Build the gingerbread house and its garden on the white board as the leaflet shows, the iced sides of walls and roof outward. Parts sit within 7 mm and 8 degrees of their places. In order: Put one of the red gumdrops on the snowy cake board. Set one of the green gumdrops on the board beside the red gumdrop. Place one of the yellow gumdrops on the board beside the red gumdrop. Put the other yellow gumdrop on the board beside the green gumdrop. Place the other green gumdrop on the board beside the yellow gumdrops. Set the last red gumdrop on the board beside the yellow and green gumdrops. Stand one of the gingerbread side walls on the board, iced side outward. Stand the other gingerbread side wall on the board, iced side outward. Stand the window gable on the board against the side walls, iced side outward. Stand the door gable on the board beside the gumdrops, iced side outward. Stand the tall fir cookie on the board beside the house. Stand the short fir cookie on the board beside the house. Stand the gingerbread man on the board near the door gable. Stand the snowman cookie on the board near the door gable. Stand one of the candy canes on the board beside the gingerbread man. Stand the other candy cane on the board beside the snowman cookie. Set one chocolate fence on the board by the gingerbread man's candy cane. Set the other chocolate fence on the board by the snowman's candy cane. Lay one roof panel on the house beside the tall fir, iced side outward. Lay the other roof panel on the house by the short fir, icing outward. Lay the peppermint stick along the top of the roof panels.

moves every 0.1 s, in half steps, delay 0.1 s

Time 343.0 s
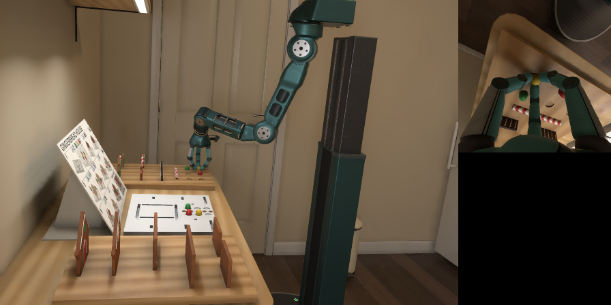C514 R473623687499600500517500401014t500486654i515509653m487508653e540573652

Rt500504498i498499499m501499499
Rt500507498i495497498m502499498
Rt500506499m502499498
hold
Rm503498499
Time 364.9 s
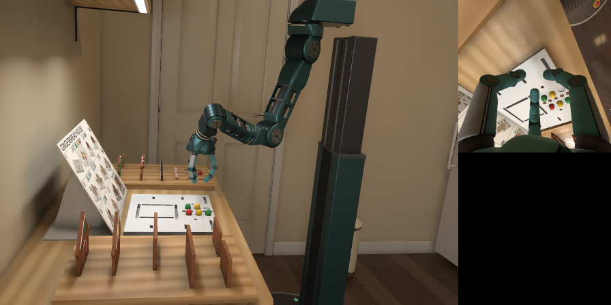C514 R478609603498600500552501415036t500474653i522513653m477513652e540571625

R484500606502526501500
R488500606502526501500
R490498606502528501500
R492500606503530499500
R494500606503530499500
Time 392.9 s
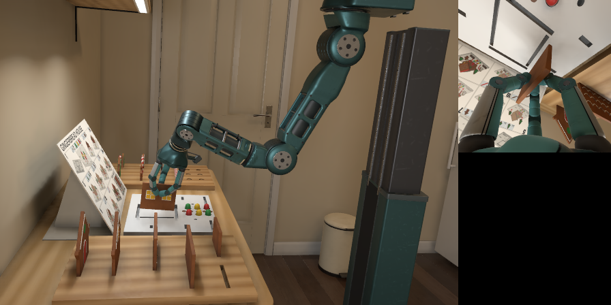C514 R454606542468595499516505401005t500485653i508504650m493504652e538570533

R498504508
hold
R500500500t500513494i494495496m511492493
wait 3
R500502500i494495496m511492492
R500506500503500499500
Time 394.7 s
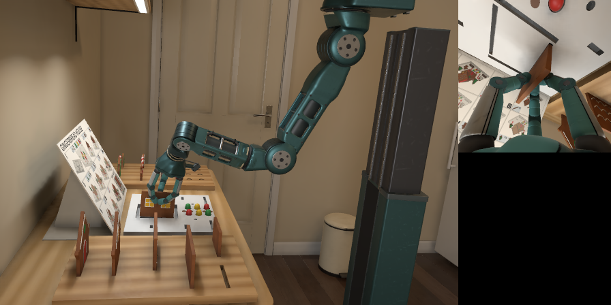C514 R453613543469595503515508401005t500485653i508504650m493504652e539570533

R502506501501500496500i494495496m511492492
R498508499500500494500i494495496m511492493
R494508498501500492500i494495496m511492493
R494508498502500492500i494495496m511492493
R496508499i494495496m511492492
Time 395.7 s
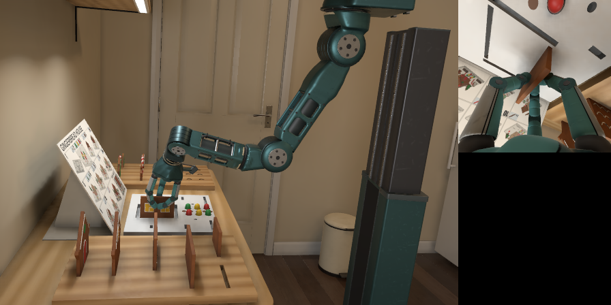C514 R453616543475597504515508401005t500485653i508504650m493504651e535568532

Ri495495496m510492493
Rt500506497i498497498m505496497
Rt500499500i500500501m500500501
Ri501500500m499500500
Rt500499500i502501500m499501500
Rt500499499m498501499
Rt500497499i503502500m497502499
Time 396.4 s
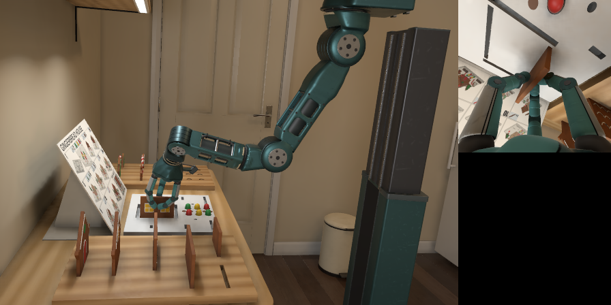C514 R453616543475597504515508401009t500482653i509505650m491505652e535568532

Rt500493499i508505501m490506500
Rt500495500i508505502
Rt500499500
Ri504502502
Ri502501501m498501501
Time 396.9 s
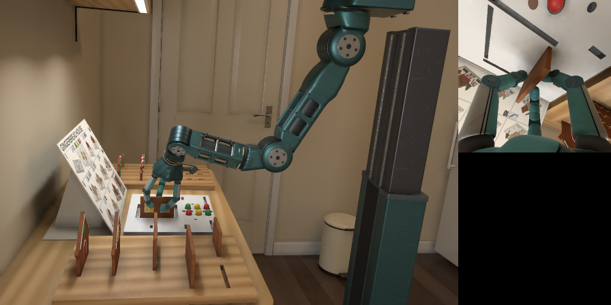C514 R453616543475597504515508401027t500477652i518511652m482511652e535568532

hold
hold
R504486501
R508468502t500497500i503502500m498501500
R512456502m497502500
R515454499
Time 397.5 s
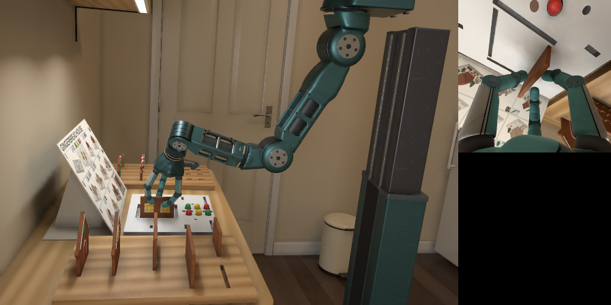C514 R454610544474597504515508401031t500475653i521512652m479512653e536569532

R523456487497494497500m499501500
R535462471496488494500
R552468452492482493500
R567472436490476492500
R574480429488472492500
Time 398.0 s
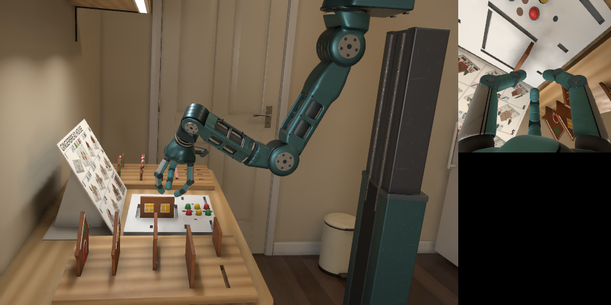C514 R466600533479598496528502404034t500475653i522513652m478513653e543571531

R576488428488470492500
R576498428487470489500
R574506427487472489500
R570514433488472492500
R564518439488474492500
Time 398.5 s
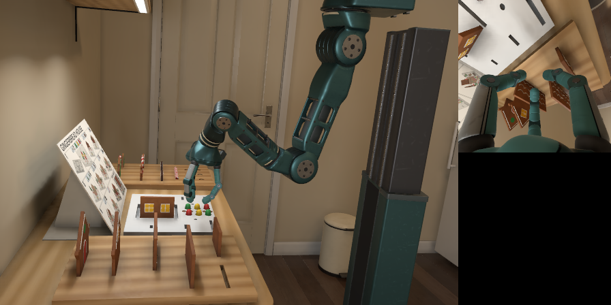C514 R487600514489598481553489416034t500475653i522513652m478513653e556575530

R552520450490478492500
R538520462492484493500
R525518475495490496500
R514512483497494497500
R506506494
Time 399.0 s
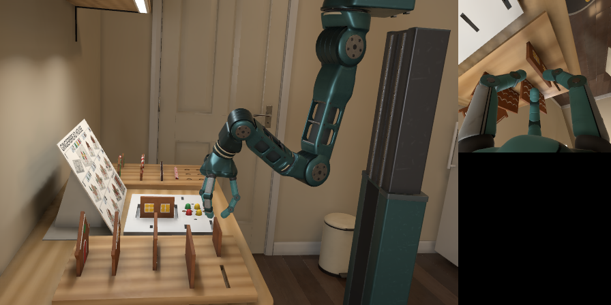C514 R497604504497597474563481425034t500475653i522513652m478513653e562577531

hold
hold
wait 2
R501512496499498502500
R501526492
R501534490
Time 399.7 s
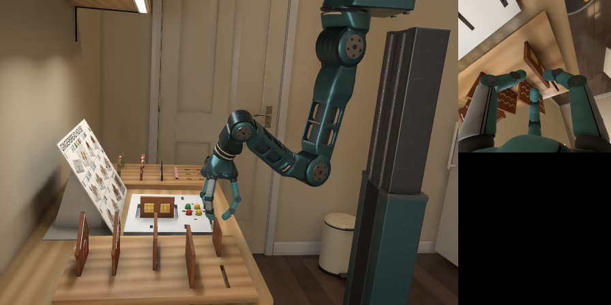C514 R498606503497596474564481425034t500475653i522513652m478513653e563577532

R503536490
R502532492
R500524494
R499516496
R501510498
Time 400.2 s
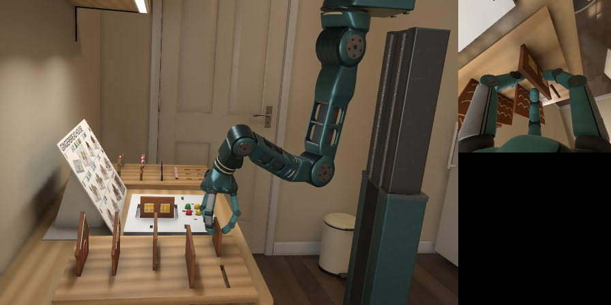C514 R498615501497596473564481425034t500475653i522513652m478513653e566577533

R501504498
hold
R500500500
Rt500503500i498499500m503498500
Rt500505500i496498500m505497500
Rt500505500
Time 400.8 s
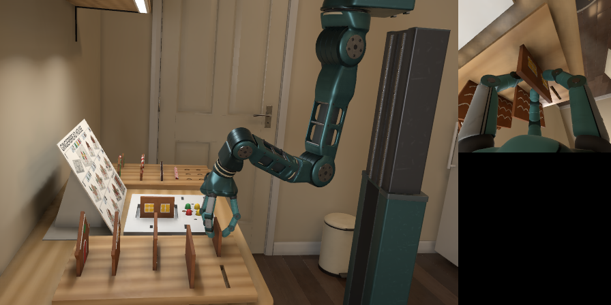C514 R498615501497596473564481425029t500477653i520512652m480511653e566577533

Rt500505500i496498500m505497500
Rt500505500i496498500m505497500
Rt500505500i496498500m505497500
Rt500505500i496497500m505497500
Rt500505500i496497500m505497500
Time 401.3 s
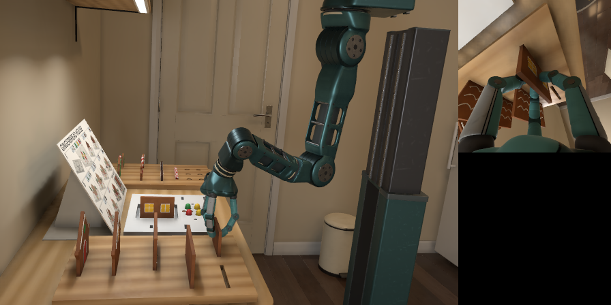C514 R498615501497596473564481425014t500485653i515509653m487507653e566577533

Rt500505500i495497500m505497500
Rt500505500i500500499m506497500
Rt500500499i500500499m506496499
Rt500503498i494497497m505497497
Rt500506497i488493495m508495494
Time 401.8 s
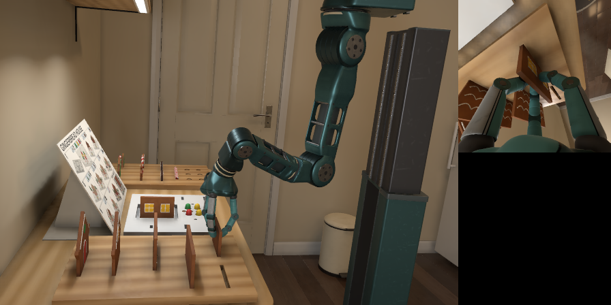C514 R498615501497596473564481425008t500489652i515509653m492504654e566577533

Rt500510495i484491492m512493491
Rt500510495i483490491m514492491
hold
hold
R500486500
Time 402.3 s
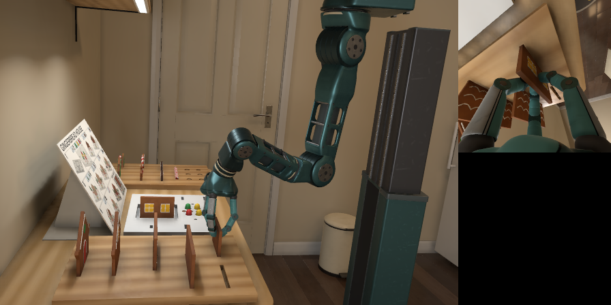C514 R498616501497596473564481425004t500492651i514508653m493504652e566577533

R500474500
R497470501497502501500
R496472505496508501500
R492476518491524503500
R484478529485540506500
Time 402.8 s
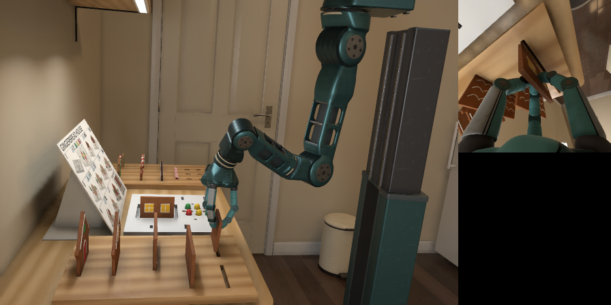C514 R497608502493595470558479421004t500492651i514508653m494504652e565577533

R479478539481552506500
R474478546477558507500
R470478547476562509500
R467480544476562509500
R464486541476562509500
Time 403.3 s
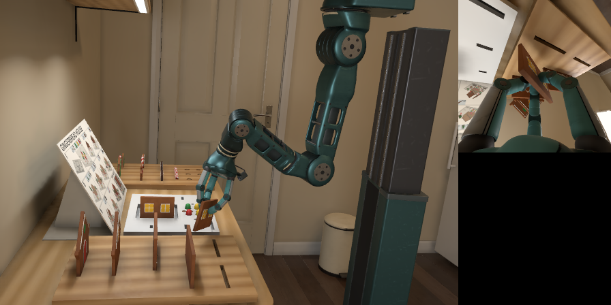C514 R489602514467586461511463408004t500492651i514508653m494504652e566577535

R462490540474562508500
R458494537474562508500
R455496534474562508500
R450496530474562508500
R447496527474562508500
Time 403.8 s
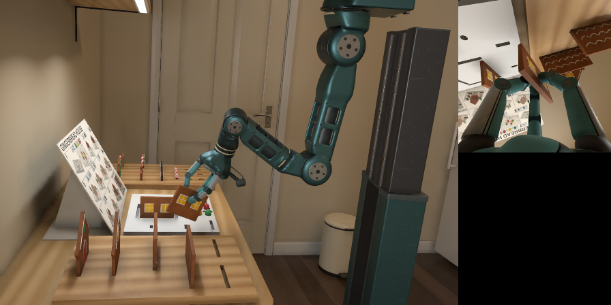C514 R476600524439573469465440428004t500492651i514508653m494504652e563577536

R444496522472560508500
R443494519473560506500
R443492519473562506500
R446492518472562503500
R446490518472562503500
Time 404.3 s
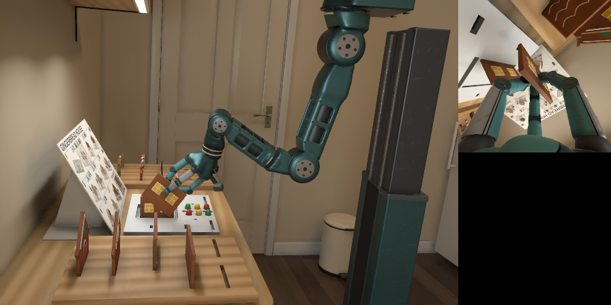C514 R460598530424564492439424475004t500492651i514508653m494504652e553575535

R446488518472562501500
R450486519473562500500
R453486522473562500500
R457488524473562500500
R462492526473562498500
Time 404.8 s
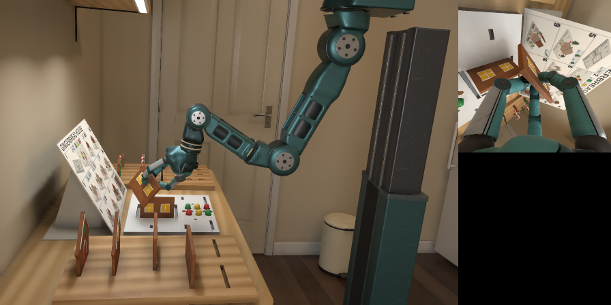C514 R446595536427566521442425532004t500492651i514508653m494504652e538570535

R467496529474562496500
R474500534475562494500
R484502537475562494500
R490506537475562492500
R496510537476562490500
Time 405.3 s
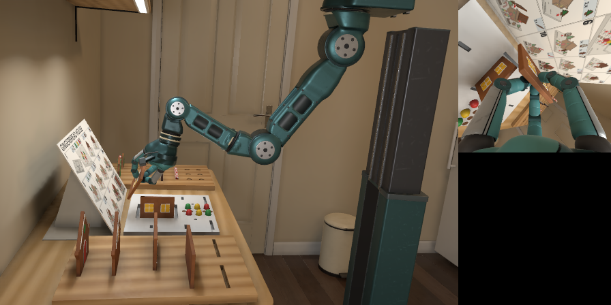C514 R441596546451577541470441575004t500492651i514508653m494504652e526563537

R502514540476562490500
R506516540476562490500
R508516539474562489500
R508514539474562489500
R510516539476562490500
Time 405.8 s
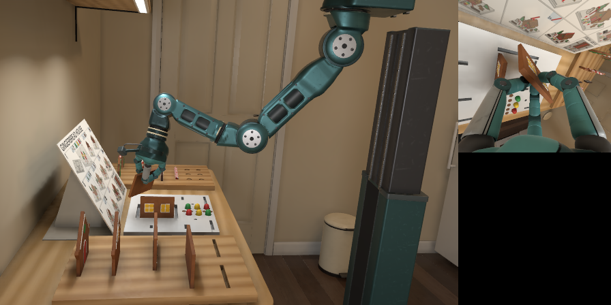C514 R443600556485590540517462591004t500492651i514508653m494504652e518557543

R512516540476562490500
R512516540476560490500
R513514538478558491500
R512514535480554491500
R510510528484544493500
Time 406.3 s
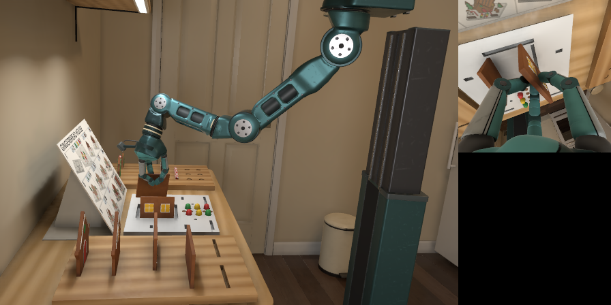C514 R447605566512597520562477575004t500492651i514508653m494504652e514552552

R508508521487534494500
R506506515490522497500
R503502509494514498500
hold
R500500500
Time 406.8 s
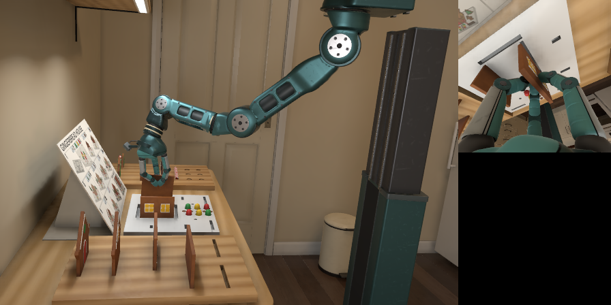C514 R448606570519598509575480563004t500492651i514508653m494504652e514550556

hold
hold
hold
R500502500
R502506501
R504510501499502502500
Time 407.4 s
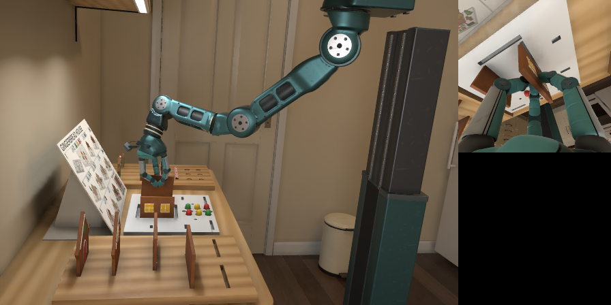C514 R448607570519598509575480563004t500492651i514508653m494504652e514550556

R504512499
R503510499
R500510500
R500510500
R500510500
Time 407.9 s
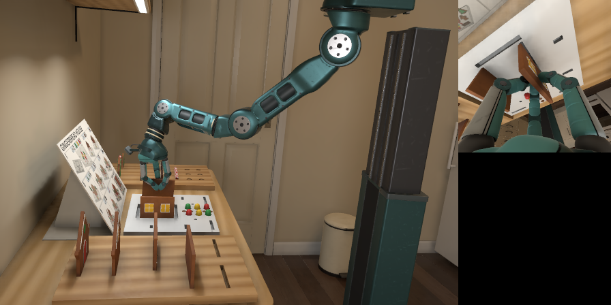C514 R449610570518598508576481562004t500492651i514508653m494504652e515551556

R500510500
R500510500
R502506501
R506504500
R502506501501500498500
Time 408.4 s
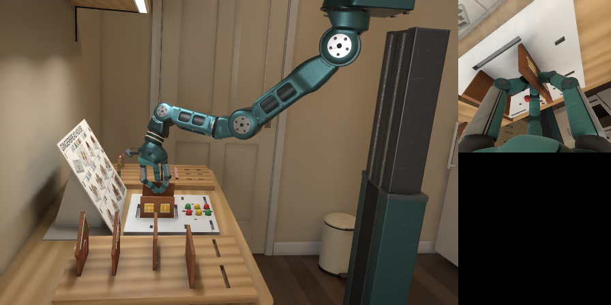C514 R449613570518598508576481562004t500492651i514508653m494504652e516552556

R498508499502500494500
R494508498502500492500
R494510498501500492500
R496510499
R498506499
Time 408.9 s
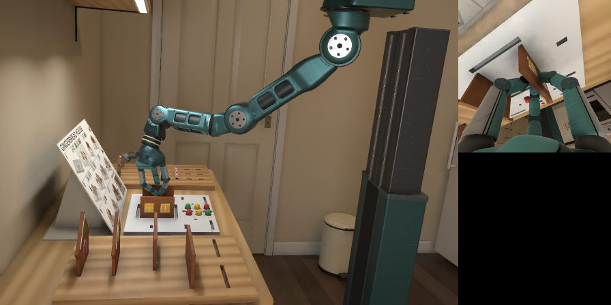C514 R449615570524597509574476562004t500492651i514508653m494504652e511547556

R500504500
hold
R500500500
hold
Ri484491491m512493492
Rt500504498i492496496m506497496
Rt500499500i500500501m500500501
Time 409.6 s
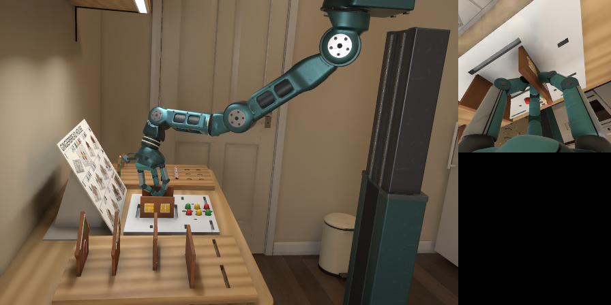C514 R449616570523597509575476562004t500492651i514508653m494504652e511547556

Ri501500500m499500500
Rt500498500i501501500m499501500
Rt500498500i501501499m498501499
Rt500497500i502501499m497502500
Rt500490501i507504499m488507500
Rt500490501m489506500
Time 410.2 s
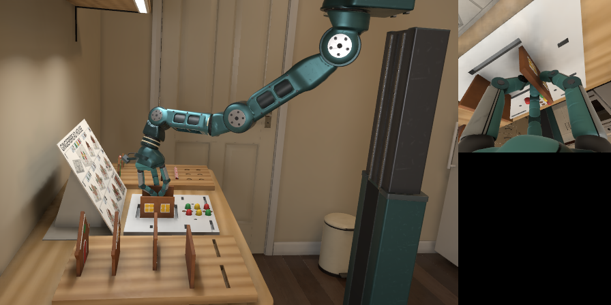C514 R449616570523597509575476562015t500486652i518510653m488507652e511547556

Rt500492501i503502500
Ri499499500
Rt500498500
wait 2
R500498500
R496484499
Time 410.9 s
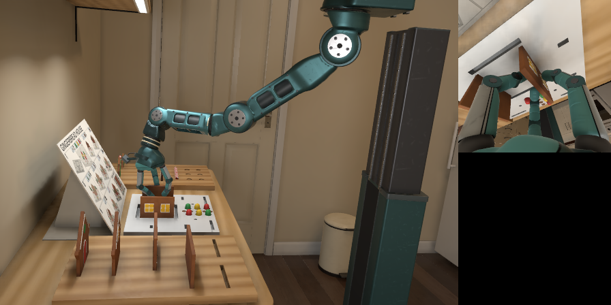C514 R449616570523597509575476562029t500478652i520511653m480511652e511547556

R492470499t500497500i502501500m498501500
R490458499
R489454496
R487456483497492501500
R485458468493482502500
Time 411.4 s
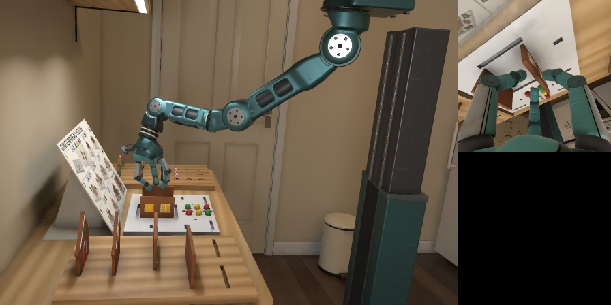C514 R446606569523597509574476563033t500475652i522512653m479512652e509545556

R483460448490468505500
R481460431485460508500
R484464419482456509500
R486466415482454509500
R489470412482456509500
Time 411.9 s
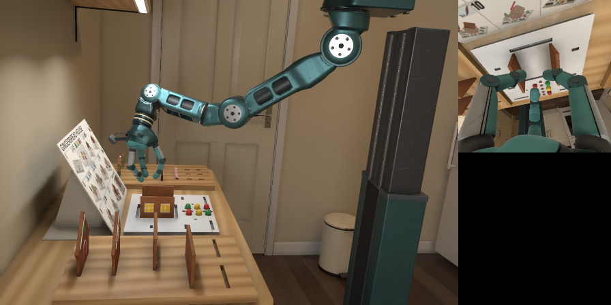C514 R441596551514599504549490586033t500475652i522513653m479512652e506543551

R489472412482456511500
R491474411482456511500
R494472408484456511500
R497472406484456511500
R497474406481456513500
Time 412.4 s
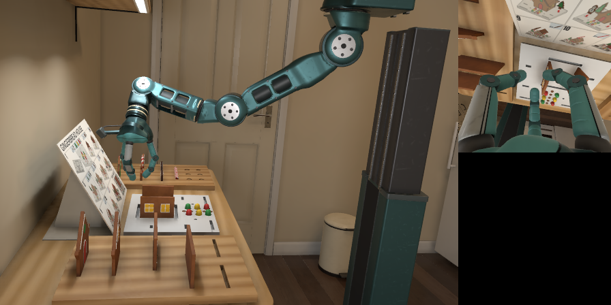C514 R439588526504600492509508599033t500475652i522513653m479512652e503540542

R501474408481456513500
R503472406483458513500
R504470404482458515500
R506472405480458515500
R508474410482460515500
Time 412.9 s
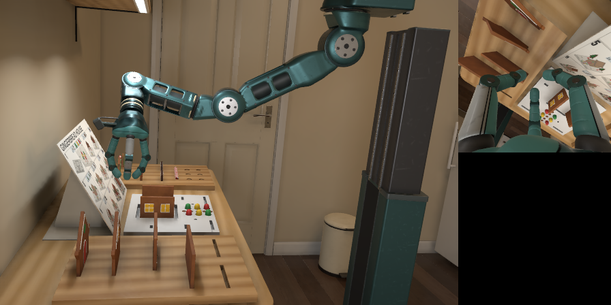C514 R439580500498597476466522592033t500475652i522513653m479512652e500535532

R510476417485464514500
R509478434486470512500
R509482448489476509500
R505488466494484506500
R502492480495492503500
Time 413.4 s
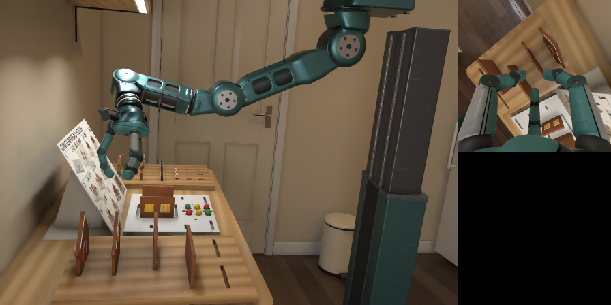C514 R441574480496593463439527575033t500475652i522513653m479512652e498530525

R503498490497496501500
hold
hold
hold
R499504502
R499516502e500518500
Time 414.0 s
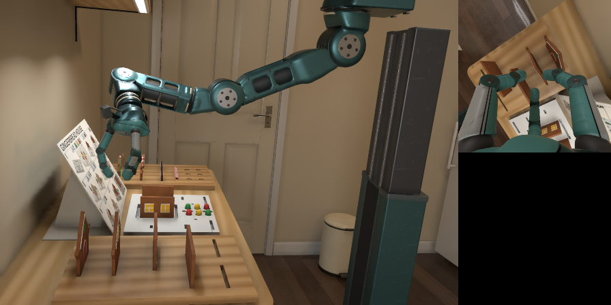C514 R442574478496592461437527572033t500475652i522513653m479512652e498530525

R500534500e500536500
R500546500e500544500
R498550499e500542500
R500548500e500542500
R500540500e500540500
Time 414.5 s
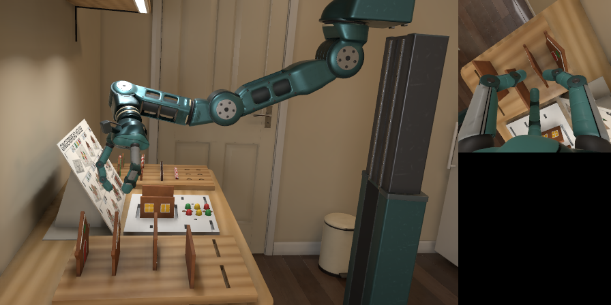C514 R442585478496592461437527572033t500475652i522513653m479512652e498541525

R500524500e500536500
hold
hold
hold
hold
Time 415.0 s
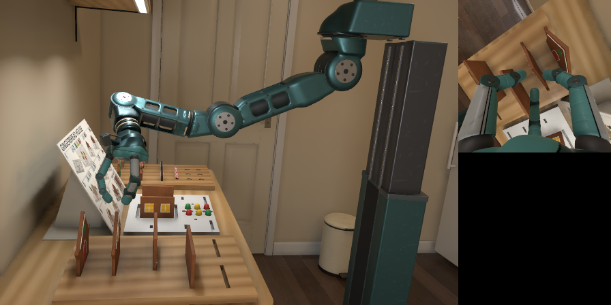C514 R441589478496592461437527572033t500475652i522513653m479512652e498545525

hold
R502518494501500498500
R502534488
R504544482
R504546482
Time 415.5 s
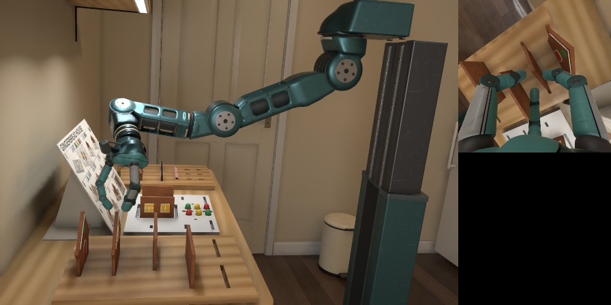C514 R442595476497592462437528572033t500475652i522513653m479512652e498544523

R503542484
R502534486
R501524490
R502516494
hold
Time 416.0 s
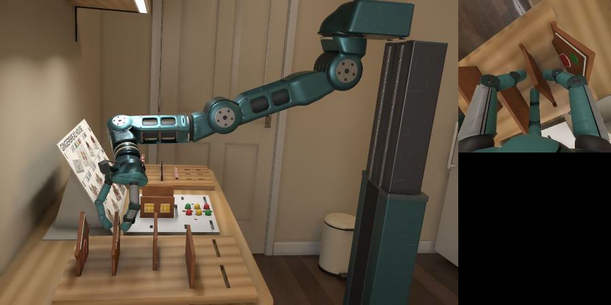C514 R443604473496592462437528573033t500475652i522513653m479512652e497541521

hold
Rt500503500i497498500m501499500
Rt500505500i495497500m503498500
hold
Rt500505500i495497499m503498500
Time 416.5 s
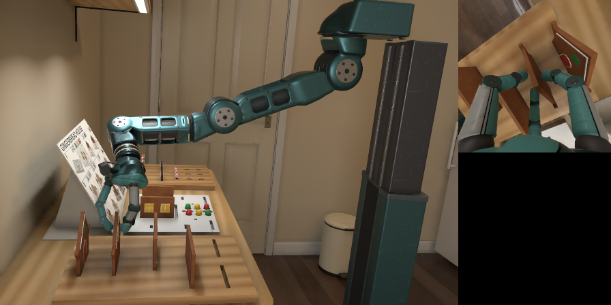C514 R443604473496592462437528573026t500479652i518510653m481511652e497542521

Rt500505500i495497499m503498500
Rt500505500i495497500m503498500
Rt500505500m504498500
Rt500505500i496498500m504498500
Rt500505500i500500499
